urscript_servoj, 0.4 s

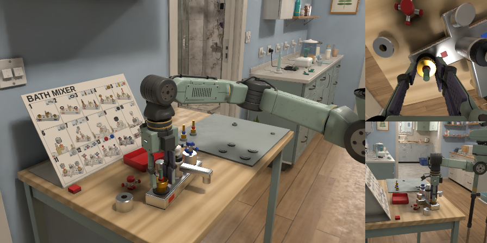R joints 32 94 -79 96 96 -100 -85, 728 146 73, 0 0 -100, -50 -86 0, 37. Torso joints 600. Base. Camera 404 788 495, 35 -87 -34, -93 -38 0
servoj([0.5593, 1.6468, -1.3841, 1.6788, 1.6733, -1.7482, -1.4767])
rq_move(176)
set_torso([0.600])
set_base([0.000, 0.000, 0.0000])

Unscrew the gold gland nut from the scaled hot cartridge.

servoj([0.5598, 1.6190, -1.3658, 1.6860, 1.6430, -1.7645, -2.3394])
rq_move(195)
set_torso([0.604])
set_base([0.000, 0.000, 0.0001])
